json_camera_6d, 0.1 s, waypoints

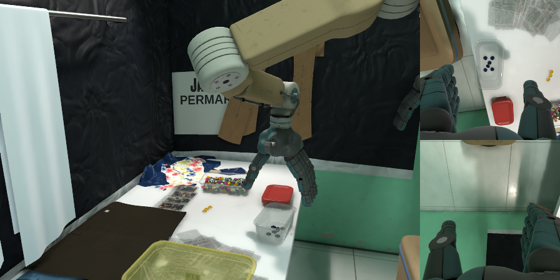R 756 -62 1258, 2 97 26, -95 -6 30, 156, tips 0 -96 181, 43 93 184, 14 93 184, -14 93 184, -43 93 184. L 196 135 1050, 1 97 25, -89 -10 44, 156, tips 0 94 181, 43 -92 184, 14 -92 184, -14 -92 184, -43 -92 184. Camera 542, -2 -97 -26
{"right": {"position": [0.756, -0.062, 1.258], "rotation": [-0.310, 0.254, -0.916, -0.951, -0.061, 0.304], "gripper": 0.156, "thumb": [0.000, -0.096, 0.181], "index": [0.043, 0.093, 0.184], "middle": [0.014, 0.093, 0.184], "ring": [-0.014, 0.093, 0.184], "little": [-0.043, 0.093, 0.184]}, "left": {"position": [0.196, 0.135, 1.050], "rotation": [-0.449, 0.230, -0.864, -0.894, -0.104, 0.436], "gripper": 0.156, "thumb": [0.000, 0.094, 0.181], "index": [0.043, -0.092, 0.184], "middle": [0.014, -0.092, 0.184], "ring": [-0.014, -0.092, 0.184], "little": [-0.043, -0.092, 0.184]}}

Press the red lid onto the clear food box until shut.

{"right": {"position": [0.756, -0.062, 1.259], "rotation": [-0.308, 0.251, -0.918, -0.951, -0.062, 0.302], "gripper": 0.156, "thumb": [0.000, -0.096, 0.181], "index": [0.043, 0.093, 0.184], "middle": [0.014, 0.093, 0.184], "ring": [-0.014, 0.093, 0.184], "little": [-0.043, 0.093, 0.184]}, "left": {"position": [0.209, 0.129, 1.112], "rotation": [-0.453, 0.235, -0.860, -0.891, -0.106, 0.441], "gripper": 0.135, "thumb": [0.000, 0.082, 0.180], "index": [0.043, -0.076, 0.183], "middle": [0.014, -0.076, 0.183], "ring": [-0.014, -0.076, 0.183], "little": [-0.043, -0.076, 0.183]}}
